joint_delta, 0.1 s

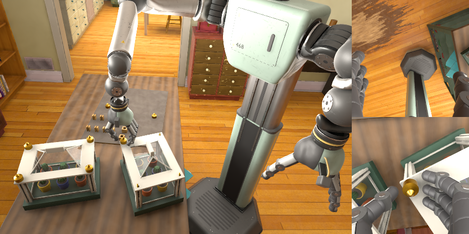R joints 100 28 -126 87 -59 12 13, 573 -203 172, -2 2 -100, -71 70 2, 36, tips 0 -27 145, 23 26 147, 0 26 147, -23 26 147. L joints 145 60 -140 116 -80 22 -110, 448 383 377, -1 0 -100, 40 -92 0, 126, tips 0 76 145, 23 -74 147, 0 -74 147, -23 -74 147. Torso joints 922. Base. Camera 931 440 847, -56 -56 -61, -74 67 6

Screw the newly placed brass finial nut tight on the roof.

R504490491494503509228501t500500500i500500500m500501500r500500500 L499499500500501500500500 B500500500
